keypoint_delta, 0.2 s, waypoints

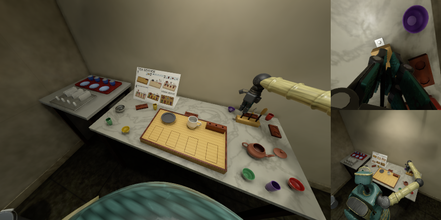R 578 544 607, 0 100 0, 85 0 53, 9. Base. Camera 654, 0 67 74, 100 0 0

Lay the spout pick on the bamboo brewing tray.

R500480500507500505493500495 B500500500
